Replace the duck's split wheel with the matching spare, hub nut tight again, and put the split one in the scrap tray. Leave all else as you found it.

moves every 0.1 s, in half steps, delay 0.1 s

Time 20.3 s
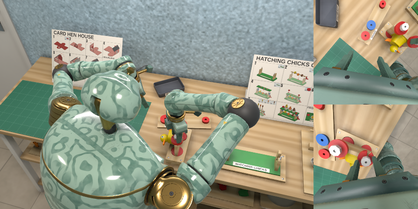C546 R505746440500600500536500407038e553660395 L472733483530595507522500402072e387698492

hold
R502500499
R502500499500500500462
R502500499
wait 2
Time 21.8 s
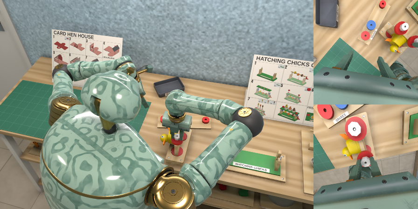C546 R506746440500600500600500491025e558672394 L472733483530595507522500402072e387698492

R500500500500390500500
R500500500500390500500e508542495
R500500500500388500500
R499500498500388500500
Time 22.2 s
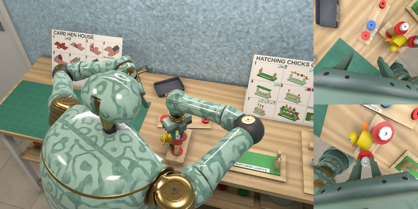C546 R506746440500600500581500559025e560678393 L472733483530595507522500402072e387698492

R499500498500388500500
R499500498500390500500
R500500500500390500500
R499500498500390500500e498540497
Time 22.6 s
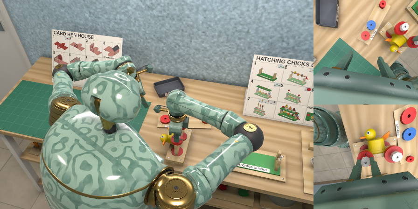C546 R506746440500600500500500600025e560687392 L472733483530595507522500402072e387698492

R499500498500388500500
R499500498500388500500
R499500498500388500500
R499500498500390500500e493538497
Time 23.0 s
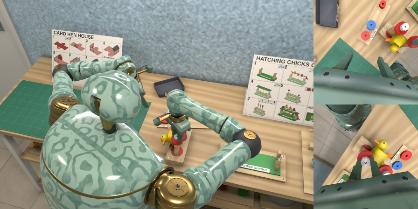C546 R506746440499600500426500567025e559695391 L472733483530595507522500402072e387698492

R501500497499390498500
R501500497499390498500
R501500497500390500500e488538496
R501500497500390500500
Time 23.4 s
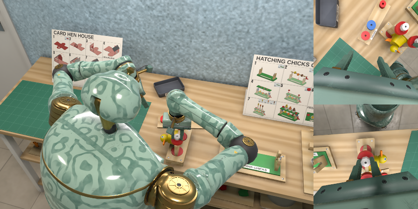C546 R506746440499600500400499500025e558701391 L472733483530595507522500402072e387698492

R501500497501388497500
R502500499501392497500e484534498
R502500499499408498500
R502500499499430498500
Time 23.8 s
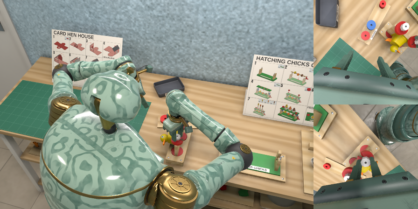C546 R506746440499600500439499421025e554711389 L472733483530595507522500402072e387698492

R502500499501462497500
R502500499501488497500
hold
hold
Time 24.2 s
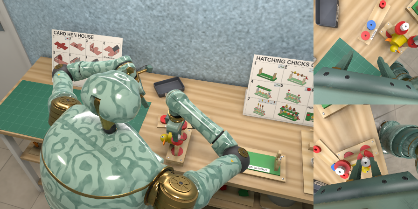C546 R506746440499600500460500408025e554712389 L472733483530595507522500402072e387698492

R502500499499500498513
hold
hold
R500500500502502499500
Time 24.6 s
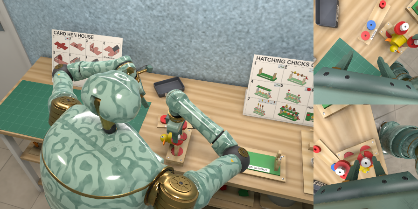C546 R506746440500600499460499408038e554712390 L473733483530595507522500402072e387698492

R499500498502518499500
R499498498500546500500
R500498500500574500500e509478503
R500498500500596500500
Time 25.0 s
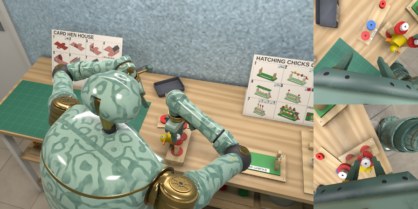C546 R506746440500600500433500426038e555709390 L472733483530595507522500402072e387698492

R499500498500606500500
R499498498500610500500e514466503
R499498498501610502500
R500498500501610502500
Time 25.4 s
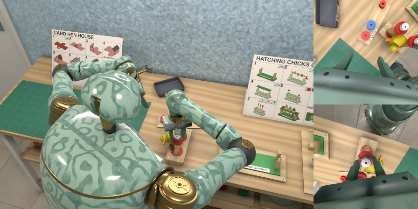C546 R506746440500600500400500497038e558701391 L472733483530595507522500402072e387698492

R500498500500610500500
R499498498500610500500e505466504
R499498498500610500500
R500500500500612500500
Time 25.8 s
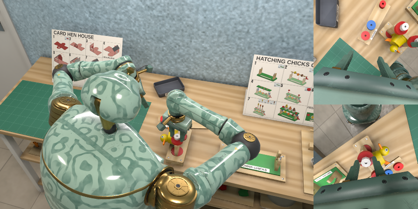C546 R506746440500600500431500572038e560693391 L472733483530595507522500402072e387698492

R500500500500610500500
R499498498500610500500e502470503
R499498498500610500500
R499498498500610500500
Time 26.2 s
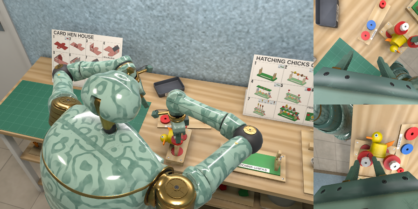C546 R506746440500600500507500600038e560686392 L472733483530595507522500402072e387698492

R500498500500612500500
R499498498501610502500
R499498498501610502500
R500498500500610500500e495470503
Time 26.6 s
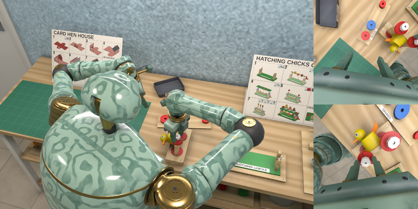C546 R506746440500600500572500570038e560679393 L472733483530595507522500402072e387698492

R498500501500610500500
R499500498500612500500
R499498498500604500500
R499498498500586500500
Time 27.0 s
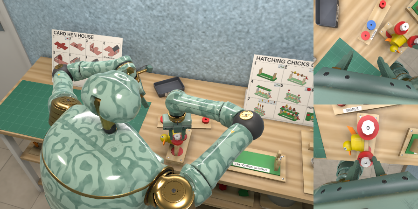C546 R506746440500600500599500485038e558670394 L472733483530595507522500402072e387698492

R500500500501558502500
R500498500501526502500
R502498499500506500500
hold
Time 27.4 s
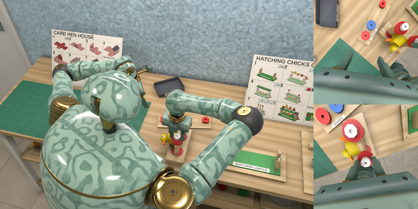C546 R506746440500600500591500459038e557667394 L472733483530595507522500402072e387698492

hold
R499500498500500500462
hold
hold
hold
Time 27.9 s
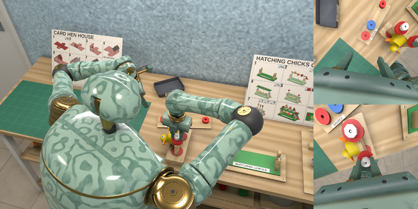C546 R506746440500600500591500459025e557667394 L472733483530595507522500402072e387698492

R500498500500484500500
R500498500500454500500
R499498498500426500500
R499500498500404500500
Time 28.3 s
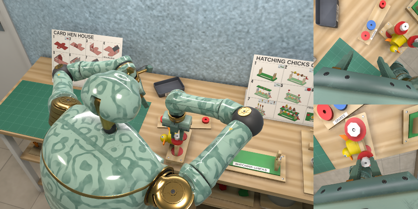C546 R506746440500600500598500482025e558670394 L472733483530595507522500402072e387698492

R499500498500394500500
R500498500500390500500e510542493
R500498500500390500500
R499500498500390500500
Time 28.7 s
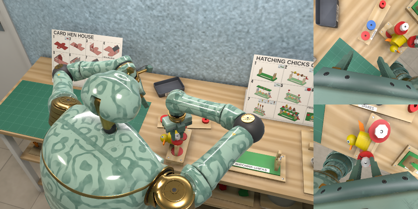C546 R506746440500600500582500557025e560679393 L472733483530595507522500402072e386698492

R499500498500390500500
R500498500500388500500
R500498500500388500500
R499500498500390500500e499540498
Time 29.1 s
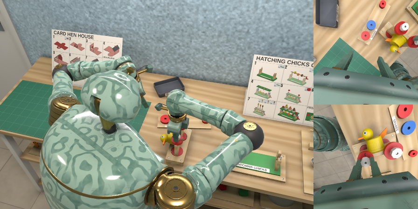C546 R506746440499600500512500599025e560686392 L472733483530595507522500402072e386698492

R501500497500390500500
R501500497500390500500
R499500498501390497500
R499500498501388497500e492536498
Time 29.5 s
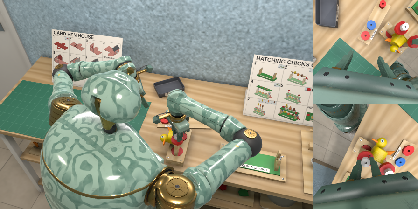C546 R506746440499600500435500576025e560694391 L472733483530595507522500402072e387698492

R502500499499388498500
R502500499500390500500
R502500499500390500500e491538497
R502500499501390497500
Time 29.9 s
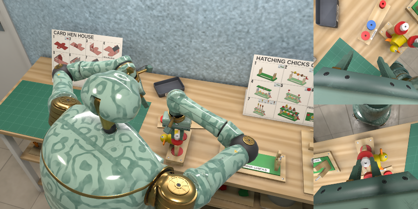C546 R506746440499600500400499503025e558702390 L472733483530595507522500402072e387698492

R500500500501390497500
R502500499501388497500e484536498
R502500499500398500500
R502500499500414500500
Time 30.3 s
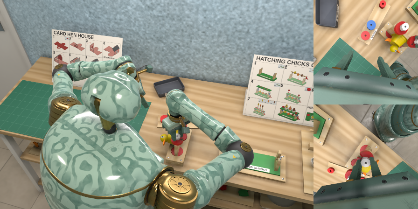C546 R506746440499600500430499428025e555709390 L472733483530595507522500402072e387698492

R502500499501440497500
R500500500501472497500
hold
R502500499
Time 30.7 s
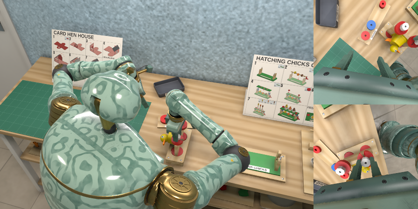C546 R506746440500600500460499408025e554711390 L472733483530595507522500402072e387698492

hold
R502500499502500499513
hold
hold
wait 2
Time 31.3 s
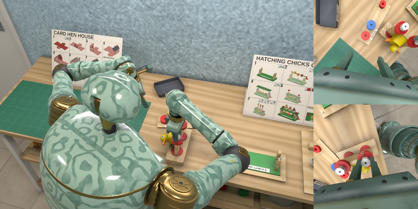C546 R506746440500600500460500408038e554711390 L472733483530595507522500402072e387698492

hold
R499498498500518500500
R499498498500546500500e504488502
R500500500500574500500
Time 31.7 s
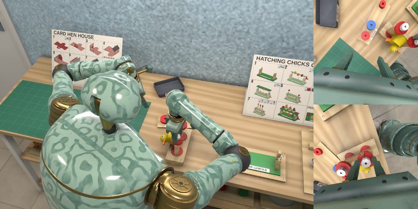C546 R506746440500600500451500413038e554711390 L472733483530595507522500402072e387698492

R500500500500594500500
R499498498500606500500
R499498498501610502500e512468504
R499498498501612502500
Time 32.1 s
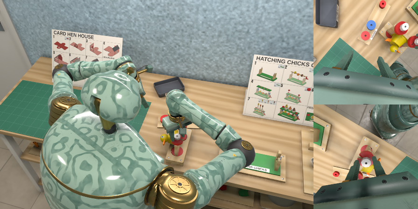C546 R506746440500600500403500477038e558703390 L472733483530595507522500402072e387698492

R499498498500610500500
R500498500500610500500e507464503
R500500500500610500500
R499498498500610500500
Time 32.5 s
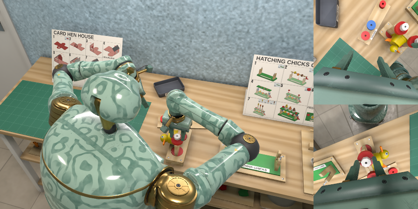C546 R506746440500600500418500557038e559695391 L472733483530595507522500402072e387698492

R499498498500610500500
R500498500501612502500e504470502
R500498500501610502500
R499498498500610500500
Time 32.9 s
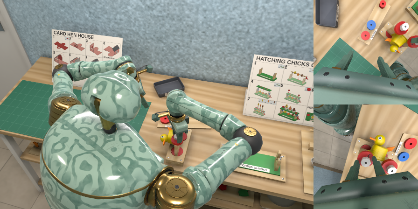C546 R506746440500600500487500599038e560687392 L472733483530595507522500402072e387698492

R499498498500610500500
R499500498500610500500
R499500498500610500500e496470505
R500498500500610500500
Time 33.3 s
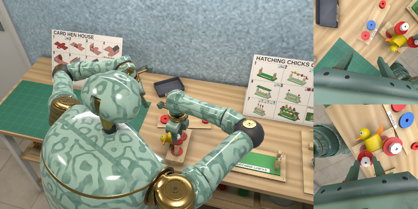C546 R506746440500600500556500583038e560681392 L472733483530595507522500402072e387698492

R500498500501610502500
R497498499501612502500
R499498498498610501500
R500498500498602501500
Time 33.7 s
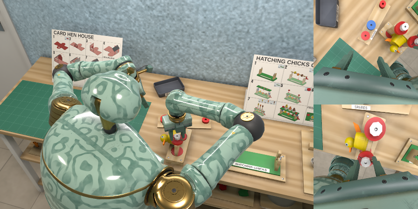C546 R506746440500600500600500504038e558671394 L472733483530595507522500402072e387698492

R500498500500586500500
R499498498500558500500e496484500
R499500498500526500500
hold
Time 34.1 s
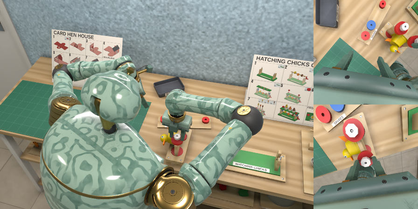C546 R506746440500600500592500460038e557667394 L472733483530595507522500402072e387698492

hold
R500498500500500500500
R499498498500500500462
hold
hold
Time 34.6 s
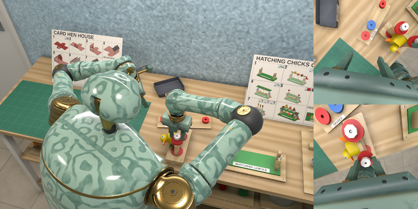C546 R506746440500600499592500460025e557667394 L472733483530595507522500402072e387698492

hold
R500500500500484500500
R500500500500456500500
R500500500500426500500
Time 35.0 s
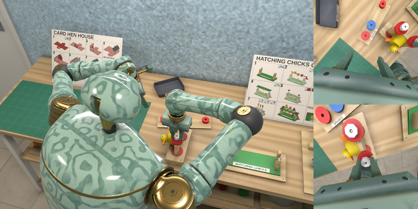C546 R506746440500600499593500464025e557667394 L472733483530595507522500402072e387698492

R500500500500404500500
R500500500500394500500
R500498500500390500500
R499498498500388500500
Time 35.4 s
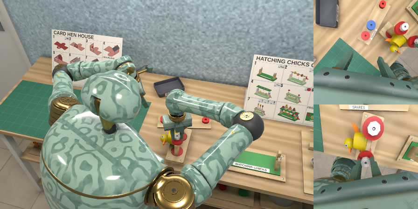C546 R506746440500600499596500529025e559674393 L472733483530595507522500402072e387698492

R499500498500390500500
R499500498500390500500e506544494
R500500500500388500500
R500500500500388500500
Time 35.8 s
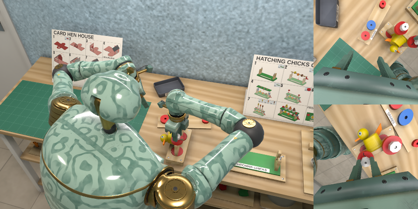C546 R506746440500600500533500594025e560684392 L472733483530595507522500402072e386698492

R499500498500390500500
R499500498500390500500
R500500500500390500500
R501500497500390500500e495540496
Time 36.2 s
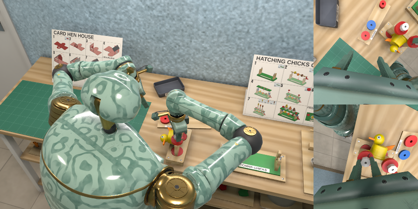C546 R506746440500600500452500588025e560691391 L472733483530595507522500402072e386698492

R501500497500388500500
R502500499500388500500
R499500498499390498500
R499500498499390498500e488538500
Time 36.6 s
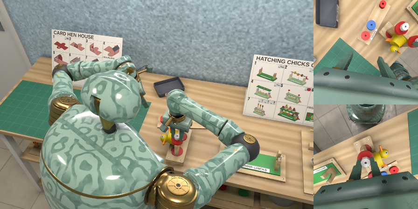C546 R506746440499600500403499523025e559699391 L472733483530595507522500402072e386698492

R502500499499390498500
R502500499500388500500
R502500499500388500500
R502500499501398497500e484534498
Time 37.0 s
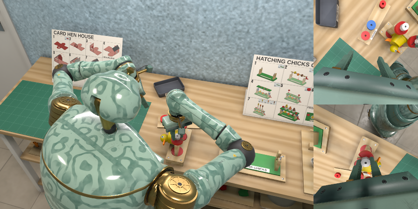C546 R506746440499600500418499443025e556707390 L472733483530595507522500402072e387698492

R502500499501414497500
R502500499501442497500
R502500499501474497500
hold
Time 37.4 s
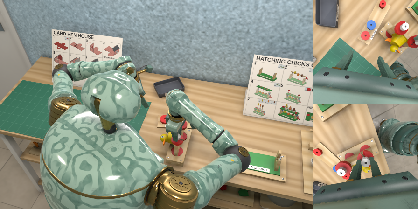C546 R506746440499600500459500409025e554712390 L472733483530595507522500402072e387698492

hold
R502500499499500498513
hold
hold
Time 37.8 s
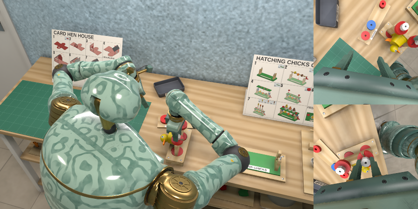C546 R506746440499600499461499408038e554711390 L472733483530595507522500402072e387698492

R499500498502502499500
R497498499502506499500
R500498500500530500500
R500500500500560500500
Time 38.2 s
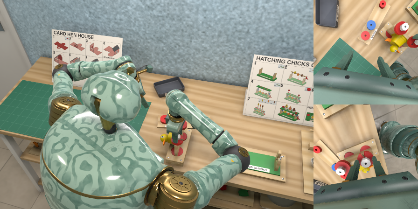C546 R506746440500600500456500410038e554710390 L472733483530595507522500402072e387698492

R499500498500586500500e511476502
R499498498500602500500
R500498500500610500500
R500498500501612502500e513466501
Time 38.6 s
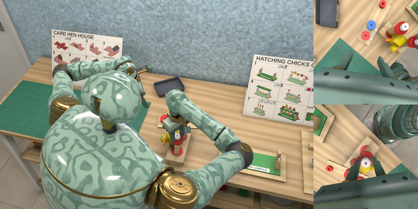C546 R506746440500600500410500457038e557703391 L472733483530595507522500402072e387698492

R499498498501610502500
R499498498500610500500
R500498500500610500500
R500498500500610500500e506468501
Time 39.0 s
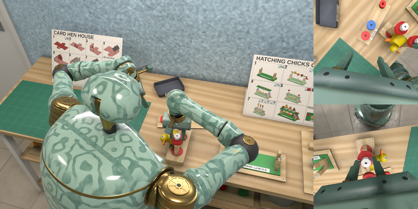C546 R506746440500600500408500538038e559695391 L472733483530595507522500402072e387698492

R499500498500610500500
R499500498500612500500
R499498498500612500500
R500498500500610500500e502468503
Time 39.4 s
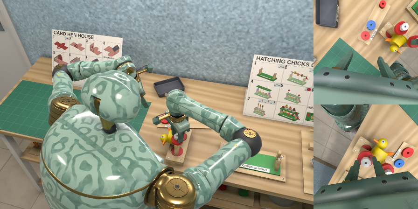C546 R506746440500600500457500590038e560690392 L472733483530595507522500402072e386698492

R499498498500610500500
R499498498500610500500
R499498498500610500500
R499498498501610502500
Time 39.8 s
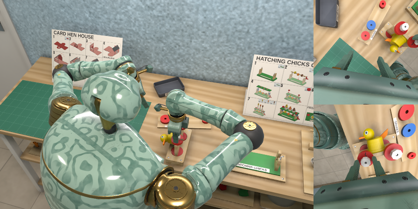C546 R506746440500600500547500588038e560680393 L472733483530595507522500402072e387698492

R500498500501610502500
R500500500500610500500e495470503
R499500498500610500500
R499498498500608500500
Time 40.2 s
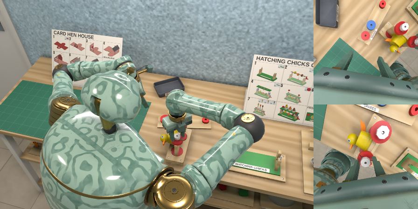C546 R506746440500600500597500525038e559672393 L472733483530595507522500402072e387698492

R500498500500594500500
R500498500500574500500
R499498498501542502500
R499498498501516502500
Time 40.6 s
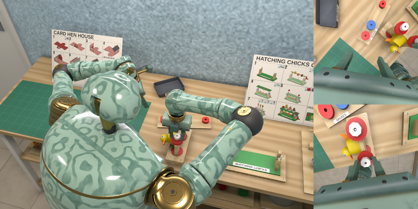C546 R506746440500600500593500462038e557666394 L472733483530595507522500402072e387698492

R500500500500502500500
R500500500
R499500498500500500462
hold
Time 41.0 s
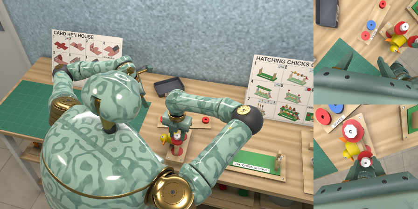C546 R506746440500600500591500460038e557666394 L472733483530595507522500402072e387698492

hold
hold
R500498500500494500500
R500498500500468500500
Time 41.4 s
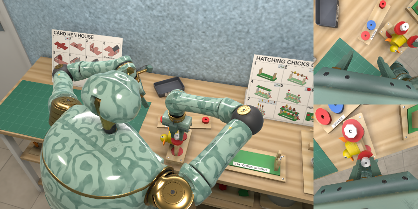C546 R506746440500600500592500460025e557667394 L472733483530595507522500402072e387698492

R500498500500440500500
R499498498500414500500
R499498498500398500500
R499500498500390500500
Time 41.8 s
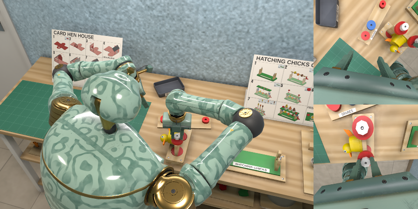C546 R506746440500600500600500509025e559672393 L472733483530595507522500402072e387698492

R502500499500390500500e508542495
R502498499500390500500
R500498500500390500500
R499500498501388497500
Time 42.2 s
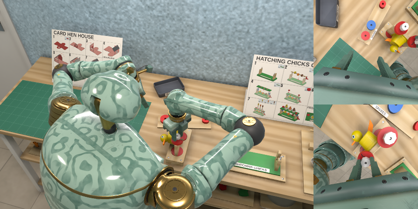C546 R506746440499600500560501580025e560681392 L472733483530595507522500402072e386698492

R499500498501388497500
R500498500500390500500e501540497
R502498499500390500500
R501500497500390500500
